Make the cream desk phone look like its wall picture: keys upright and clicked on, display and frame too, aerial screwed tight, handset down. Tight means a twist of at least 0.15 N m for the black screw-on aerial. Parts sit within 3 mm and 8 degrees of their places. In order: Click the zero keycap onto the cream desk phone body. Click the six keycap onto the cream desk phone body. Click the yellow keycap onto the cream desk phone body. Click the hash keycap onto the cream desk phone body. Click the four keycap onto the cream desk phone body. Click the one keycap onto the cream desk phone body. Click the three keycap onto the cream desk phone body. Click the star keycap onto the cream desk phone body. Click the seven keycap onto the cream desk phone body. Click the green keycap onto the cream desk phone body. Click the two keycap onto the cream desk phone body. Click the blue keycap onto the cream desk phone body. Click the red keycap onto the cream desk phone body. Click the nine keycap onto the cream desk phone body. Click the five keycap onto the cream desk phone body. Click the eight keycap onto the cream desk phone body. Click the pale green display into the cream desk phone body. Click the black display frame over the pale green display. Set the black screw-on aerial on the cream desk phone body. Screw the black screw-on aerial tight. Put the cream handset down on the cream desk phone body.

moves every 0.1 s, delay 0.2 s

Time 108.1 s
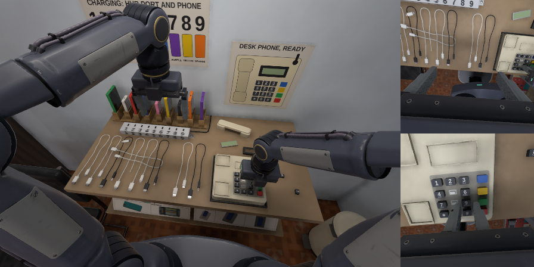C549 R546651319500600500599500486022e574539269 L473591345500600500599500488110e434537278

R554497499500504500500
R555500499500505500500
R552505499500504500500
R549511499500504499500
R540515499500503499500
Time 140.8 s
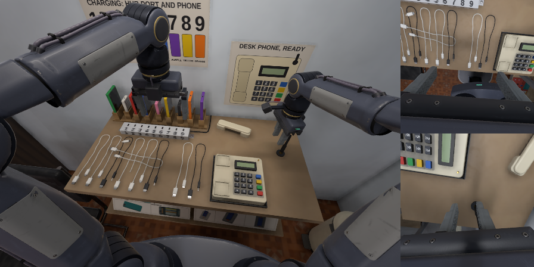C549 R574630356500600500488500599033e586549282 L473591345500600500599500488110e434537278

R515499507501497499497
hold
R500499499
hold
hold
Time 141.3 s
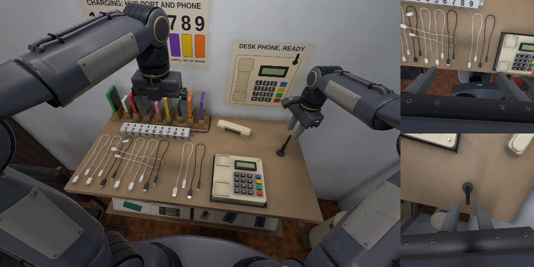C549 R588630363500600500479500598030e590554286 L473591345500600500599500488110e434537277

hold
R499513500
R499527501
R499534500
R499532499
R499532499
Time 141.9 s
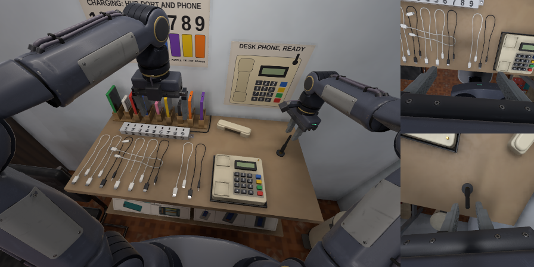C549 R588636363500600500479500598030e590555288 L473591345500600500599500488110e434537278

R500529499
R500522499
R500512499
R499504499
R499501499
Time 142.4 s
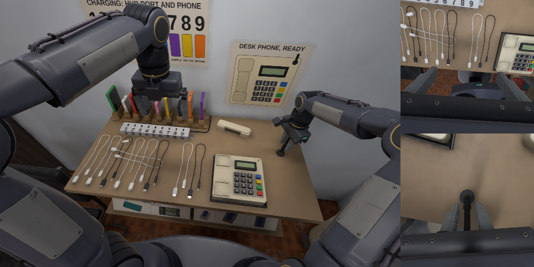C549 R588652363500600500480500598030e592560292 L473591345500600500599500488110e434537277

hold
R499499499500500500470
hold
hold
hold
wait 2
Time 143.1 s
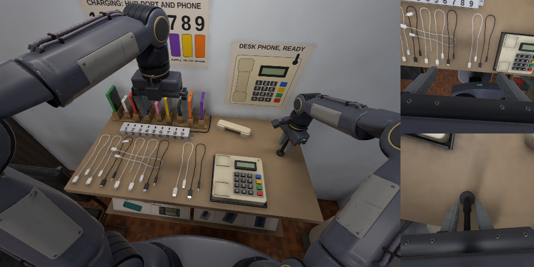C549 R588654363500600500480500598024e592560293 L473591345500600500599500488110e434537277

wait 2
R500496499
R500493499
R500490499
R498488498500498500500
R489483494500483500500
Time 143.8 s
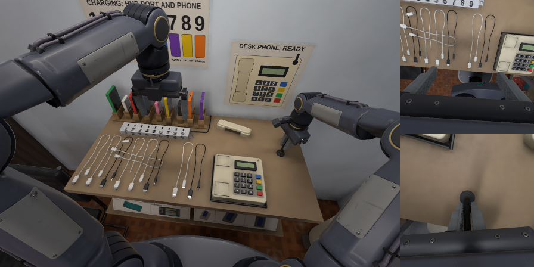C549 R588652363500600500480500598013e592560292 L473591345500600500599500488110e434537277

R480479490500466500500
R475479486500457500500
R473481485500454500500e503494488
R471486485500453500500
R469490484500452500500
